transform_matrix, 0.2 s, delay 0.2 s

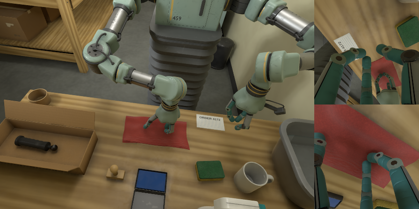R 454 -31 27, 0 0 -100, -6 100 0, 54, tips 0 -85 146, 9 5 147, -9 5 147. L 471 215 164, 0 0 -100, 100 9 0, 16, tips 0 29 147, 9 -5 147, -8 -5 146. Camera 890 -54 676, -66 -3 -75, -12 99 6
right matrix: -0.998 -0.056 -0.004 0.454 -0.056 0.998 -0.004 -0.031 0.004 -0.004 -1.000 0.027; gripper: 0.054; thumb: 0.000 -0.085 0.146; index: 0.009 0.005 0.147; middle: -0.009 0.005 0.147
left matrix: -0.087 0.996 0.001 0.471 0.996 0.087 -0.004 0.215 -0.004 0.001 -1.000 0.164; gripper: 0.016; thumb: 0.000 0.029 0.147; index: 0.009 -0.005 0.147; middle: -0.008 -0.005 0.146

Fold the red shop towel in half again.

right matrix: -0.999 -0.047 0.002 0.454 -0.047 0.999 0.006 -0.031 -0.002 0.006 -1.000 0.016; thumb: 0.000 -0.082 0.146
left thumb: 0.000 0.028 0.147; index: 0.010 -0.006 0.146; middle: -0.008 -0.005 0.147
